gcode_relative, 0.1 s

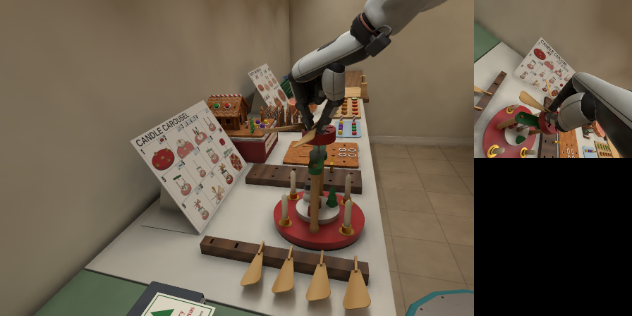R 608 -93 286, -5 -24 -97, 80 -59 11, 0, tips 21 54 176, 23 75 179, 9 64 90, -14 61 80, -31 59 73. Base. Camera 767 499 485, 3 -91 -41, -100 1 -10

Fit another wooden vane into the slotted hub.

G91 G1 X1.0 Y-1.5 Z0.7 A-0.5 B0.1 C-4.1 S0.0
M100 (thumb) 0.0 2.2 -1.0
M100 (index) 0.0 -1.8 -0.8
